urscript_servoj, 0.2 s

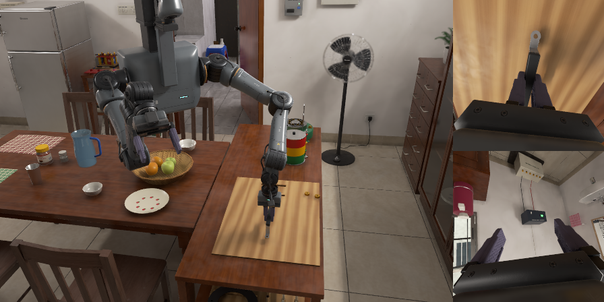R joints 49 -3 3 103 -17 -101 13, 674 -225 621, 78 0 -62, 0 100 0, 94. L joints 63 39 -98 77 -60 -15 -92, 474 269 84, 0 0 -100, -61 -79 0, 17. Torso joints 563. Base. Camera 1670 -490 1144, -80 38 -46, 44 90 -3
servoj([0.8597, -0.0567, 0.0441, 1.7985, -0.2881, -1.7640, 0.2347]) # right
rq_move(0) # right
servoj([1.0914, 0.6806, -1.7037, 1.3488, -1.0527, -0.2623, -1.6101]) # left
rq_move(209) # left
set_torso([0.563])
set_base([0.000, 0.000, 0.0000])

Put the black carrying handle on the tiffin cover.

servoj([1.1336, 0.7300, -1.6782, 1.4394, -1.1263, -0.2586, -1.5575]) # left
rq_move(254) # left
set_base([0.000, 0.000, 0.0001])
